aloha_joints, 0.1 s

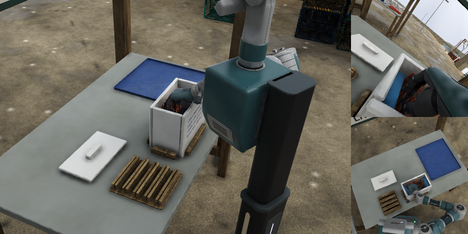R joints 54 56 -88 132 11 -52 68, 436 -46 169, 20 15 -97, 85 46 25, 11, tips 15 34 124, 23 60 126, 7 60 126, -10 39 64, -21 39 59. Torso joints 734. Base. Camera -558 764 1063, 63 -52 -58, -61 -79 4
[0.938, 0.986, -1.529, 2.295, 0.186, -0.911, 1.188, 0.12, 0.015, 0.034, 0.124, 0.023, 0.060, 0.126, 0.007, 0.060, 0.126, -0.010, 0.039, 0.064, -0.021, 0.039, 0.059, 0.734, 0.000, 0.000, 0.000]

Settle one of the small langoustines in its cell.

[0.938, 0.986, -1.529, 2.295, 0.186, -0.911, 1.188, 0.12, 0.015, 0.034, 0.124, 0.023, 0.060, 0.126, 0.007, 0.060, 0.126, -0.010, 0.039, 0.065, -0.021, 0.039, 0.059, 0.734, 0.000, 0.000, 0.000]
